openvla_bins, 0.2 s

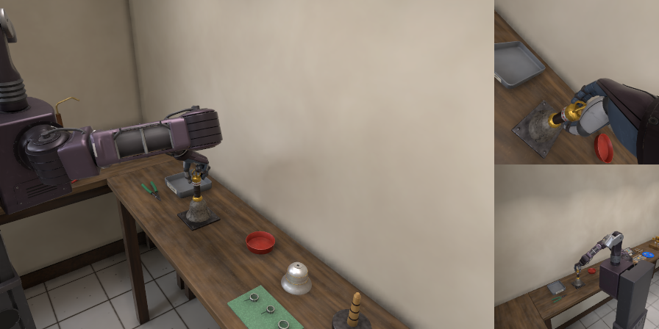R -166 43 1249, -2 89 45, 74 -29 61, 32, tips 12 16 104, 20 61 105, 5 62 105, -8 35 48, -18 35 43. Base. Camera 768, 1 -89 -46

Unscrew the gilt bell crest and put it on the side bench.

128 128 128 129 203 166 106 128 128 128 128 129 128 128 128 128 128 127 132 128 126 130 128 128 128
